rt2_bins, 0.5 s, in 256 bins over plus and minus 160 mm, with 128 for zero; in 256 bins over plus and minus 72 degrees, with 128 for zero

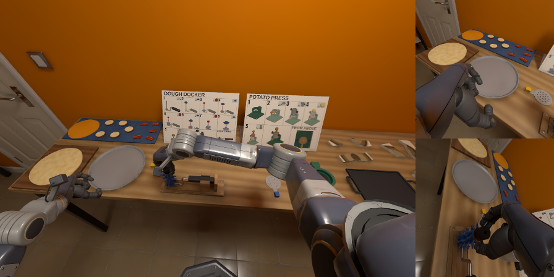R 499 72 144, 0 -1 -100, 69 72 0, 36, tips 15 21 125, 23 72 125, 6 72 125, -10 41 64, -22 39 58. L 465 314 170, 37 -49 -79, -81 -59 -1, 29, tips 16 -16 107, 16 -77 107, 6 -44 74, -10 -40 66, -22 -39 60. Base. Head -12 46. Camera 112 -16 694, 68 -15 -72, -21 -98 0

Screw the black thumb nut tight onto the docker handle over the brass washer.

0 128 128 128 128 129 209 160 128 128 128 128 128 128 128 128 128 128 128 129 128 128 129 128 128 128 128 128 128 177 128 128 128 128 128 128 128 128 128 128 128 128 128 128 128 128 128 128 128 128
